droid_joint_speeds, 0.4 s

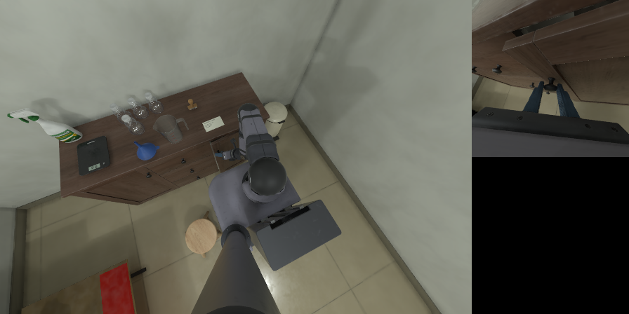R joints 17 102 92 -48 -53 29, 435 55 635, 53 46 -71, 9 -87 -49, 34. Torso joints 915. Camera -8 125 1659, 34 -15 -93, -41 -91 0

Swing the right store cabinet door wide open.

[0.72, 0.03, 0.15, -0.92, 0.24, -0.43, 0.81, 0.000]
